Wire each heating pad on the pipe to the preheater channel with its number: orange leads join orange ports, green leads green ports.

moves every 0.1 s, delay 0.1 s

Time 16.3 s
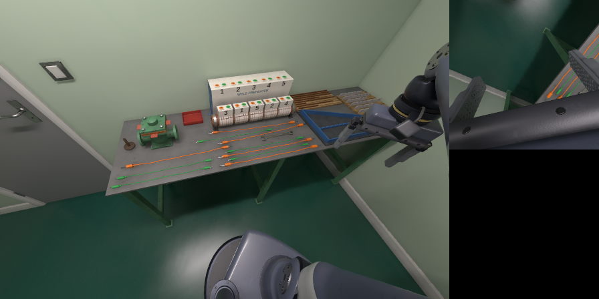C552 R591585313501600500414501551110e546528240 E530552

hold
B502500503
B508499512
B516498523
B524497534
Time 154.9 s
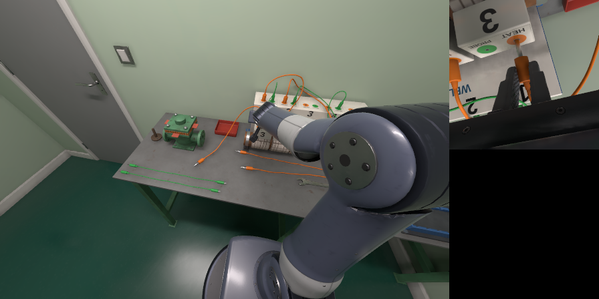C549 R540610395515563576402499521015e539532276 E512548

hold
R501508499
R501516499
R501518499
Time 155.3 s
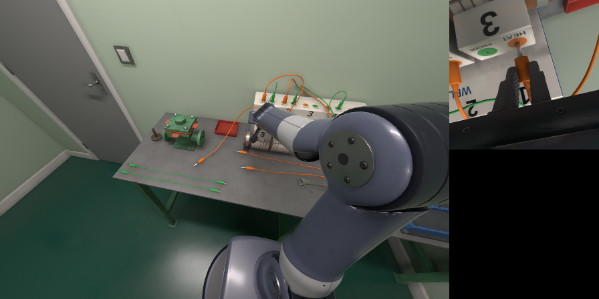C549 R540611395515563576402499521015e539532277 E512548

R501518500
R502522501
R502521500497500500500
R502516500
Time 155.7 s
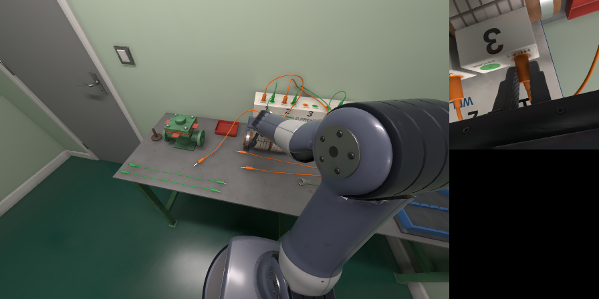C549 R540616395515562577402499520016e539533280 E512548

R502515500
R502510500
R502504499497501501500
R501500499
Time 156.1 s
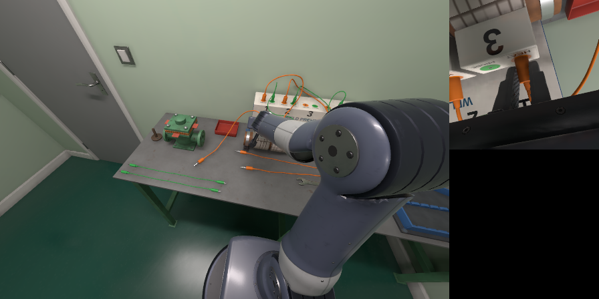C549 R540616395515562577402499520015e539533280 E512548

R501497498
R501496498
R501496498500500500500
hold
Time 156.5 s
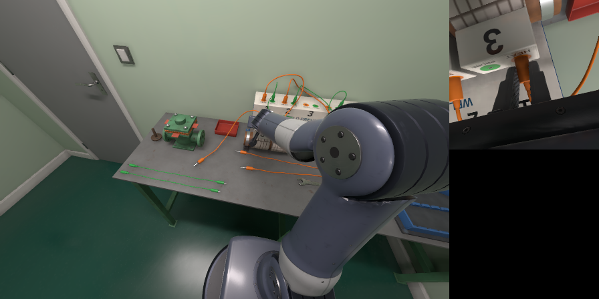C549 R540616395516563576402499521015e539532279 E512548

hold
R501498498500500500513
R501498497
R499494491
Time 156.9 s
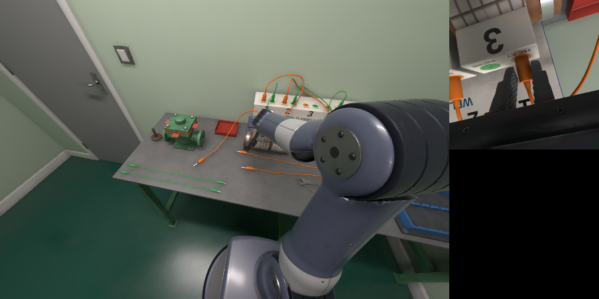C549 R540616394516563576402499521025e539532279 E512548

R497488484500501500500
R492483476497503501500
R487482470493504502510
R482485470488506503500
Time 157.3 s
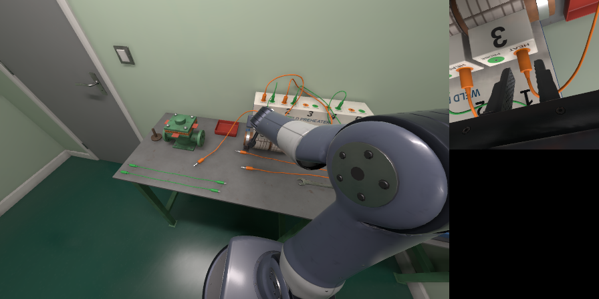C549 R537610387517566573403499524033e539531272 E512548

R479490472485509504500
R477492473484510506500
R477491473484509506500
R477491473484509507500
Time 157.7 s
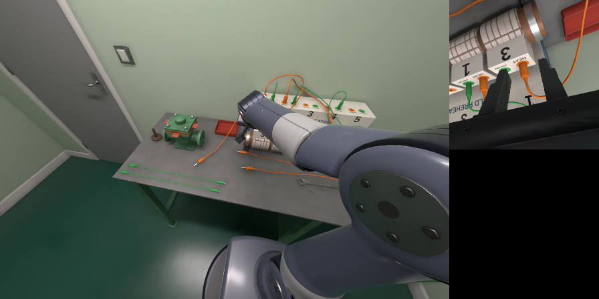C549 R528605374521581556407499536038e539530265 E512548

R476491473484510507500
R477492474485510508500
R477493476485510508500
R477494479485510509500
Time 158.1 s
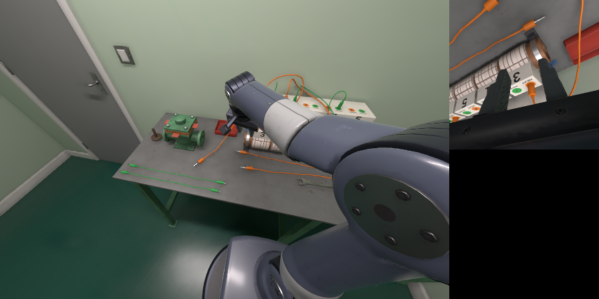C549 R518602363518593533413499550038e538530265 E512548

R478497482486510509500
R479500486486509510500
R479503489486509511500
R480506493487510511500
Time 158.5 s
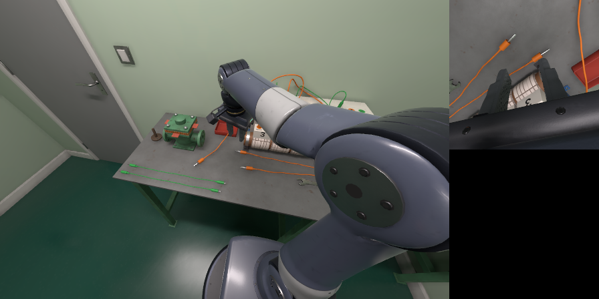C549 R508601356507599510421499562038e535531270 E512548

R480508497488510511500
R481511501488509511500
R482515505488509512500
R483519510489510513500
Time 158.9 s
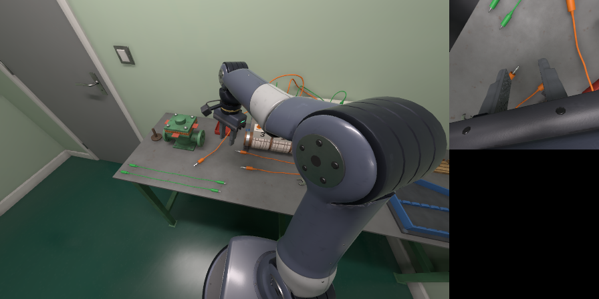C549 R499606355491599492431500573038e533533279 E512548

R483522514490510513500
R484524518490509513500
R485527522490509514500
R485529524491510514500
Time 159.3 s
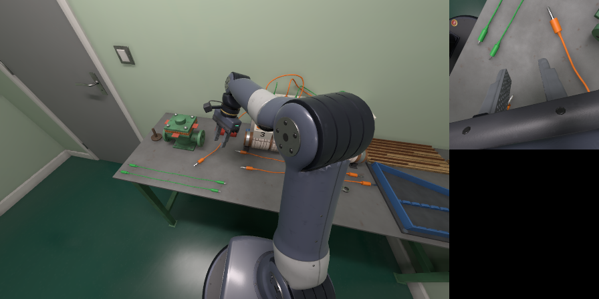C549 R491616362470593479443500582038e531538293 E512548

R484530524492510514500
R482534521493509514500
R480538517494508513500
R481538509496506509500
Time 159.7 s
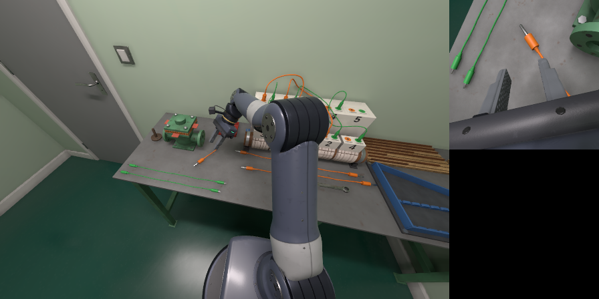C549 R484631372448581473455500589038e531548309 E512548

R483535502498504505500
R487525497
R492516497
R496508497
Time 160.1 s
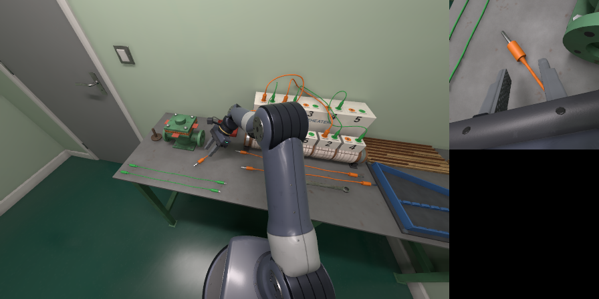C549 R477644373442577474459500591038e528556317 E512548

hold
hold
hold
R495501494500499501497
R489505490500498501500
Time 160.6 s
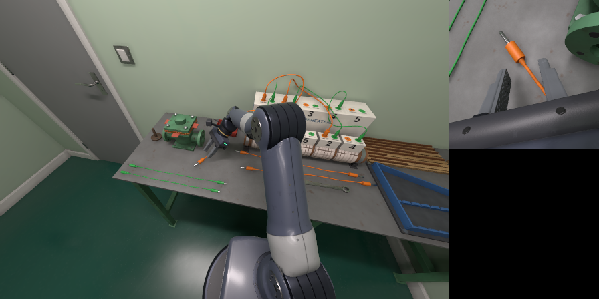C549 R476646373442577474459500591038e527556317 E512548

R485509488500498500500
R485512488500498500500
R489512491
R495510496
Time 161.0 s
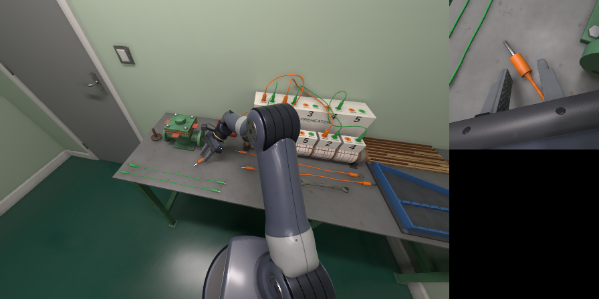C549 R470650368442576472456500590035e524557317 E512548

R499505498
hold
R501499499
R501499499501500500465
